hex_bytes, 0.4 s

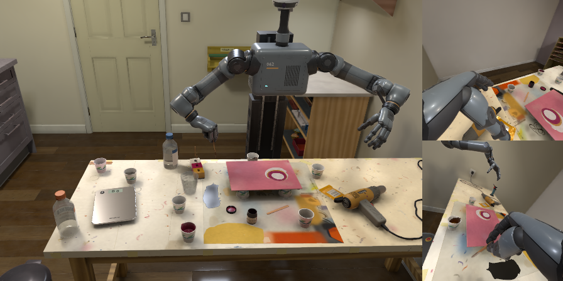R 17 734 1347, 25 96 9, 85 -18 -49, 0, tips 16 41 123, 24 52 124, 6 45 64, -13 42 57. L 634 629 1215, -61 79 6, 10 0 100, 96, tips 17 13 122, 29 -106 123, 6 -107 125, -18 -107 121. Base. Camera 1683, 1 48 88, 100 -1 0

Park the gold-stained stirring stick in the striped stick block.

5D76207869176769BBFFE800800800800800800800800800800800800800800800800800800000800800800800800800800800800800800800800800800
